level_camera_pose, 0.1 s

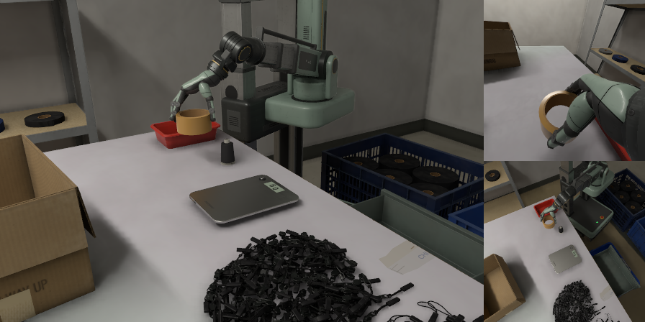R -149 373 1251, -7 90 -43, -99 0 16, 96, tips 16 -10 123, 21 106 124, 4 99 126, -12 101 122. Camera 1269, -1 38 93, 100 3 0
R463593563493590457401500516096t500500500i500500500m500500500r500500500

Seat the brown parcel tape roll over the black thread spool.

R473593561491590458402500521082t501527503i499483503m500495500
